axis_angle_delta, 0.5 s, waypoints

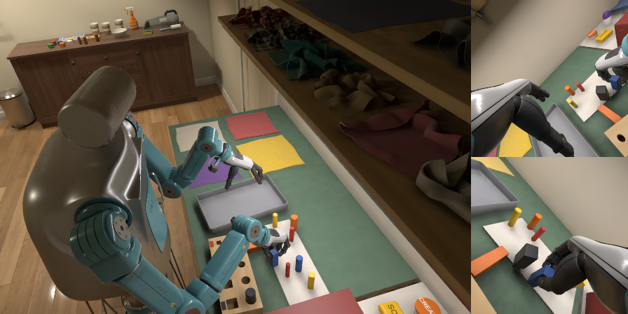R 483 -76 83, 0 0 -100, 97 23 0, 18, tips 15 28 124, 22 60 126, 4 62 125. L 428 117 243, 0 0 -100, -100 0 0, 96, tips 15 12 123, 21 -106 124, 4 -106 125. Base. Camera 265 -756 1033, 13 79 -60, 98 -20 -6

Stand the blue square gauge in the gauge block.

right position: -4.1 0.3 4.5; rotation: 0.12 -0.12 -0.99 0.7; gripper: 0.4; thumb: 0.1 1.2 -0.3; index: -0.1 -0.9 -0.2; middle: 0.0 -0.3 -0.1
left position: 0.0 0.0 0.0
